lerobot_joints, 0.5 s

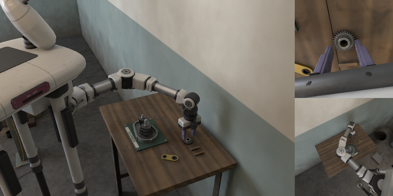R joints 12 90 97 78 88 83 30, 620 -463 41, 0 1 -100, 87 -50 -1, 46. Torso joints 672. Base. Camera -413 -872 976, 71 45 -53, 52 -85 -3
{"j1.pos": 12.0, "j2.pos": 90.3, "j3.pos": 97.5, "j4.pos": 78.1, "j5.pos": 88.1, "j6.pos": 83.5, "j7.pos": 29.9, "grip.pos": 41, "t1.pos": 671.5, "forward.pos": 0.0, "left.pos": 0.0, "turn_left.pos": 0.0}

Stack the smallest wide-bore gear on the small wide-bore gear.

{"j1.pos": 11.7, "j2.pos": 88.9, "j3.pos": 98.4, "j4.pos": 78.2, "j5.pos": 89.3, "j6.pos": 81.7, "j7.pos": 30.5, "grip.pos": 41, "t1.pos": 671.5, "forward.pos": 0.1, "left.pos": -0.1, "turn_left.pos": 0.0}
